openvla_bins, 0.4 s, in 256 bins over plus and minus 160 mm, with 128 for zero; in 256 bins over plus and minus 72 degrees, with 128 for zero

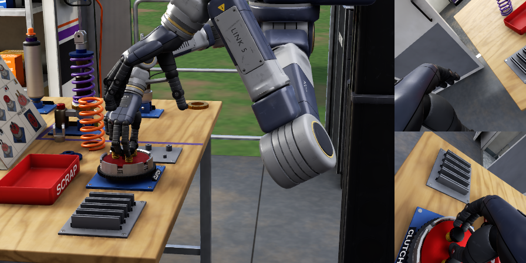R -172 44 1651, 1 95 30, -38 28 -88, 25, tips 14 27 123, 23 67 125, 6 68 124, -9 40 64, -21 39 57. L -84 -49 1121, 1 96 29, 99 3 -14, 96, tips 15 12 123, 21 -106 124, 4 -106 125, -13 -107 122, -28 -104 102. Base. Camera 603, -1 -96 -29

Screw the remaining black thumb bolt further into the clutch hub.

128 128 128 127 88 116 60 129 131 129 128 129 129 128 125 129 128 129 129 128 128 129 128 128 128 128 128 128 255 128 128 128 128 128 128 128 128 128 128 128 128 128 128 128 128 128 128
